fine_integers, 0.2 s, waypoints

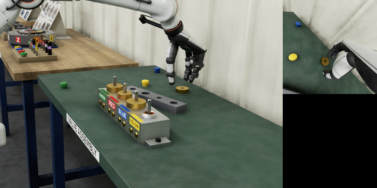R 713 -411 909, -2 1 -100, 99 -11 -2, 65, tips 21 23 177, 34 110 178, 9 110 178, -14 57 94, -31 55 85. Base. Camera -371 -1202 1275, 71 64 -31, 68 -73 3
71302,-41140,90867,-23207,-20827,175,6544,2143,2305,17661,3388,10986,17808,881,10971,17836,-1390,5723,9406,-3055,5527,8469,0,0,0

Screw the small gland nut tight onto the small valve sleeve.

72904,-40778,89748,-23335,-20947,36,6530,2150,2318,17662,3373,10979,17804,877,10974,17832,-1392,5727,9407,-3028,5519,8471,-11,-18,-2
